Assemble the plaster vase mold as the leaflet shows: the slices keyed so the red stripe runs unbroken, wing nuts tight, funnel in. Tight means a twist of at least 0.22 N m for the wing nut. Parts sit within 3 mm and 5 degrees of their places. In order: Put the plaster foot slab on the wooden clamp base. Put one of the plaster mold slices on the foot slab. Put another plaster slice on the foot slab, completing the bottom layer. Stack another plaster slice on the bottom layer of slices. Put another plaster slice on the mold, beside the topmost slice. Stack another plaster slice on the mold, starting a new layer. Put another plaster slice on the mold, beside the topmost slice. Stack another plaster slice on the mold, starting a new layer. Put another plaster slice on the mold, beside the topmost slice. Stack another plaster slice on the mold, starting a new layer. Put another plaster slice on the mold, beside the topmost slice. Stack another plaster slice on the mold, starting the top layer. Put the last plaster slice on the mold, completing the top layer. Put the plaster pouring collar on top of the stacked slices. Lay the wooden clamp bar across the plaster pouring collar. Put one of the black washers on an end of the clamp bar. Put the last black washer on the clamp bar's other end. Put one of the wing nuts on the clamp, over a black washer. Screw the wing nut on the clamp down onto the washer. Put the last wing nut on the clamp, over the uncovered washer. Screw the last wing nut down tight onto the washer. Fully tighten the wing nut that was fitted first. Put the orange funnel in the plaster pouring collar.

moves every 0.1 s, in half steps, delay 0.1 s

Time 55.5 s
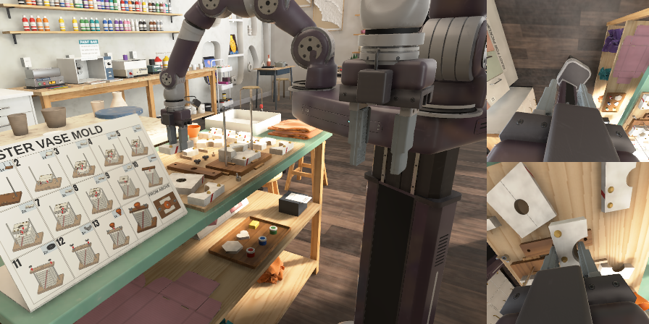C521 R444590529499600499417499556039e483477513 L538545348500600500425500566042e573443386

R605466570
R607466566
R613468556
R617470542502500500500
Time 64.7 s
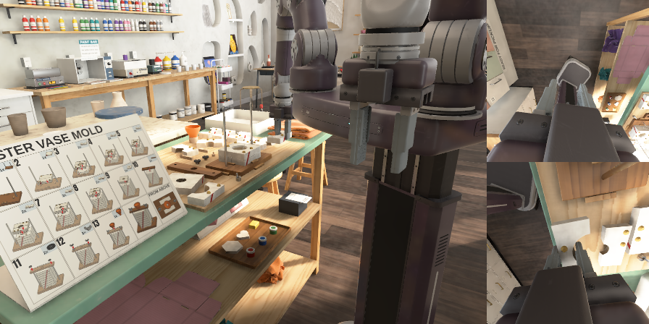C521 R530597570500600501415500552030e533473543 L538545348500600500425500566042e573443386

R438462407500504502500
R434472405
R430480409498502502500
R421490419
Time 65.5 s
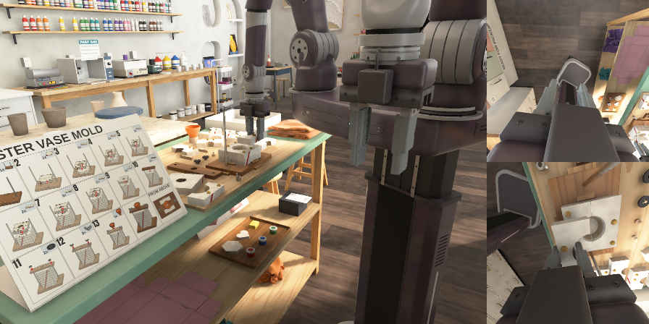C521 R502591538500600501416499554030e511466525 L538545348500600500425500566042e573443386

hold
hold
hold
hold
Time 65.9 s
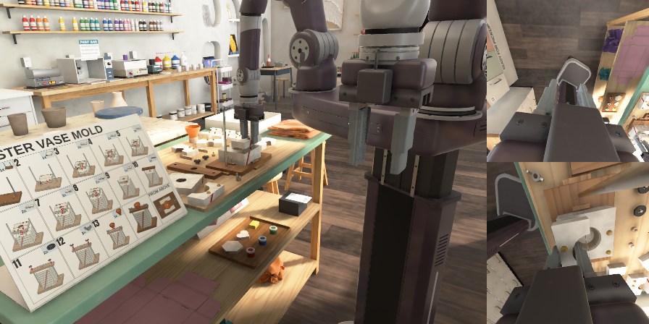C521 R499592538499600500416499554030e511467525 L538545348500600500425500566042e573443386

hold
hold
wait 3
R498510500500498500500
R496520500
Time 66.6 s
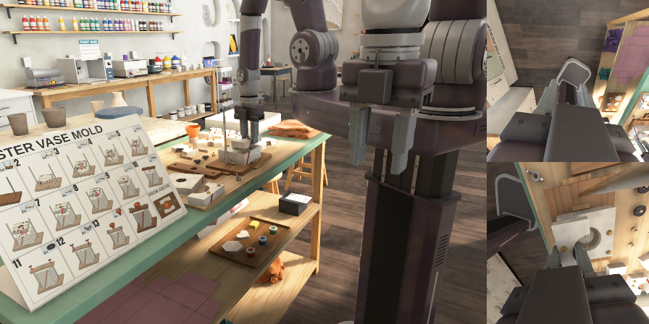C521 R499593538499600500416499554030e510468525 L538545348500600500425500566042e573443386

R496522500
R498518500
hold
R502500498
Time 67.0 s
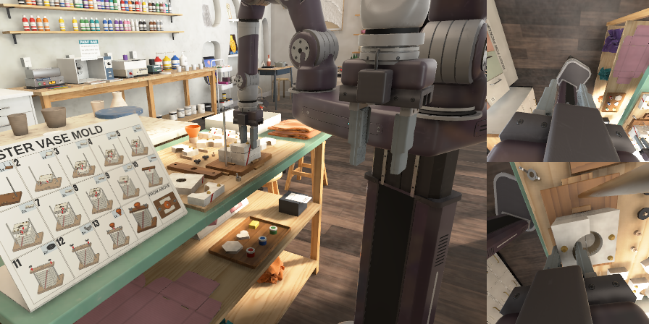C521 R498597538499600500415499553030e508472527 L538545348500600500425500566042e573443386

R502500498
hold
R502500500502500500515
R502500500502500500508e504502496 Le500498500
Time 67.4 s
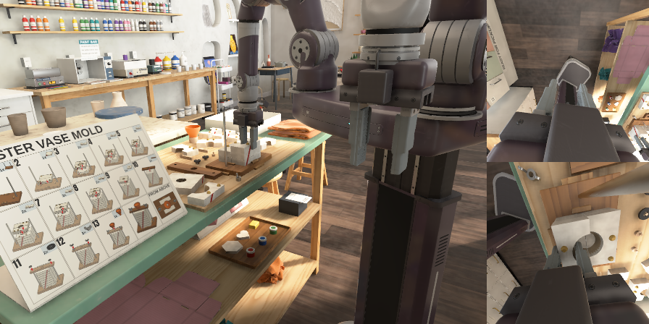C521 R498597538499600500415499553030e508472527 L538545348500600500425500566042e573443386

hold
hold
hold
R500478500
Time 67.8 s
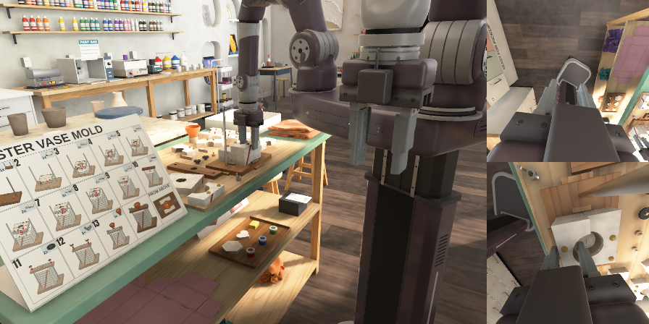C521 R498597538499600501415499553038e509472526 L538545348500600500425500566042e573443386

R500456498
R504448486500498500500
R507452470498496500504
R503468438498496500500
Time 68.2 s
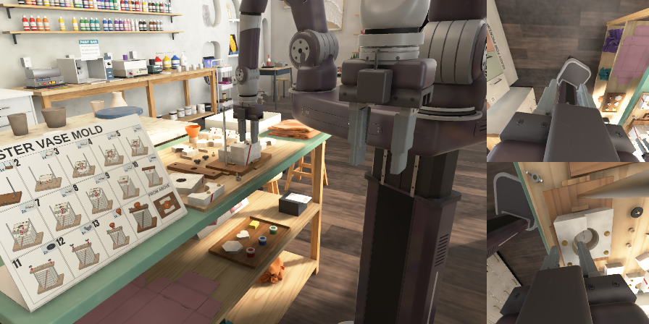C521 R499589536499600501415498552038e512463521 L538545348500600500425500566042e573443386

R494488406500494498497
R476506390500494498500e467500431 Le500498500
R456518385498494500500
R444524385498494500500
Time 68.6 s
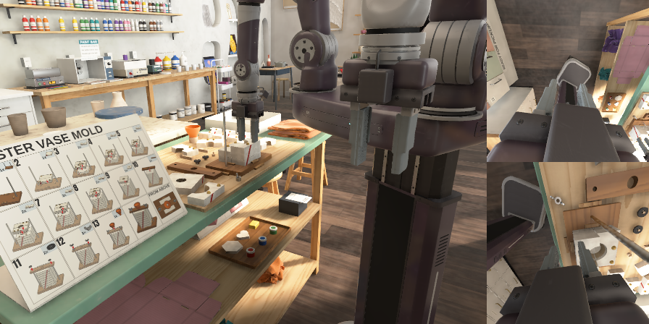C521 R495587517499600501413499549040e506462506 L538545348500600500425500566042e572443386

R440526389
R436526393500496500500
R434528393
R434532395500496500500
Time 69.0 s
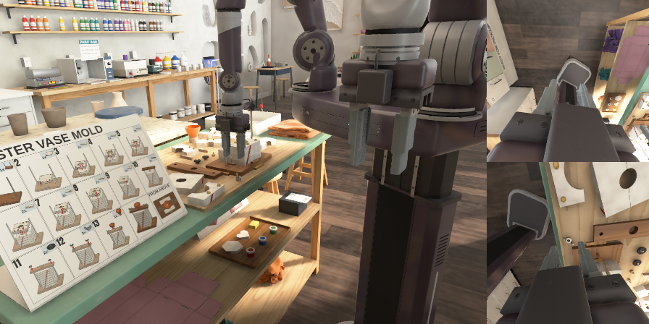C521 R482594493500600500411500546040e492468489 L538545348500600500425500566042e572443386

R440536399
R453540419
R469540443498498502500
R485528470
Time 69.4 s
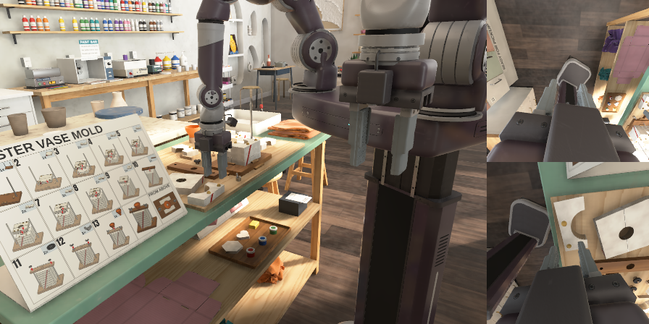C521 R471602474500600501411500545040e485477476 L538546347500600500425500566042e573443386

hold
hold
hold
R502500500500500500500
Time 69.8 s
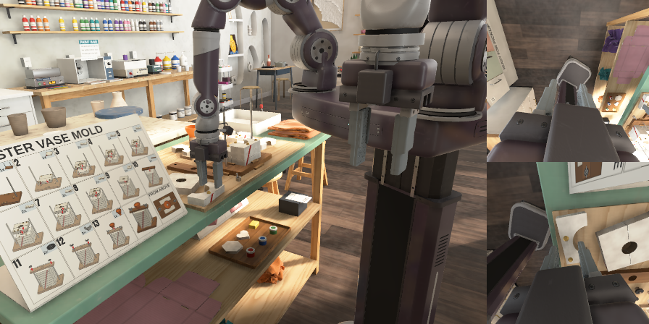C521 R469604472500600500410500544040e485479475 L538545348500600500425500566042e573443386

R500500500
hold
hold
hold
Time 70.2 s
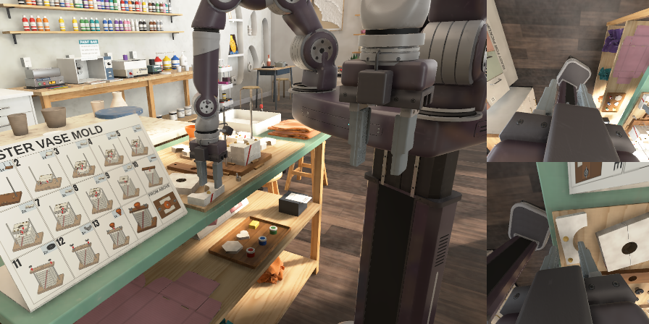C521 R469604471500600500410500544040e484479474 L538546347500600500425500566042e572443386

hold
hold
R502498502
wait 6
R498520500
